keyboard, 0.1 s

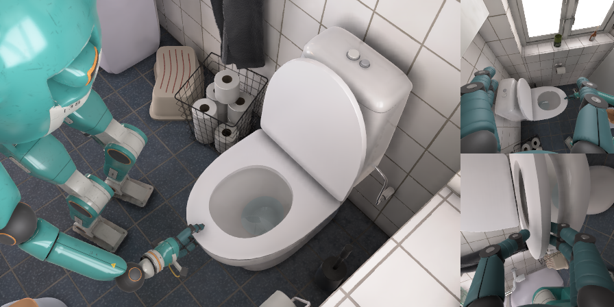R -92 1204 450, 66 39 64, -29 92 -26, 24, tips 0 -20 146, 12 21 147, -12 21 147. L -5 442 752, 52 50 -69, -84 15 -53, 126, tips 0 75 145, 12 -74 147, -12 -74 147. Camera 1652, 0 86 51, 100 0 0

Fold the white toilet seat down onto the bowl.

R> a2 f7 s1 z3 thumb 0 -2 0 index 0 2 1 middle 0 3 -1
